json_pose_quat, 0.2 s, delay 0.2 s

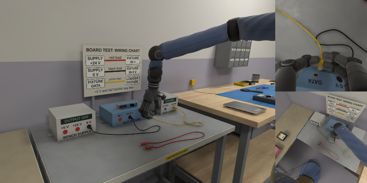R 799 -303 48, 8 0 -100, 0 100 0, 5, tips 0 -14 159, 15 11 160, -15 15 160. Base. Camera 146 471 437, 68 -69 -23, -71 -70 3
{"arm": {"position": [0.799, -0.303, 0.048], "rotation": [0.041, 0.001, 0.999, -0.001], "gripper": 0.005, "thumb": [0.000, -0.014, 0.159], "index": [0.015, 0.011, 0.160], "middle": [-0.015, 0.015, 0.160]}, "base": [0.000, 0.000, 0.000]}

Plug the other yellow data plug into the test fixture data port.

{"arm": {"position": [0.826, -0.311, 0.036], "rotation": [0.022, 0.045, 0.999, 0.001], "gripper": 0.000, "thumb": [0.000, 0.001, 0.149], "index": [0.015, -0.003, 0.152], "middle": [-0.015, 0.000, 0.153]}}
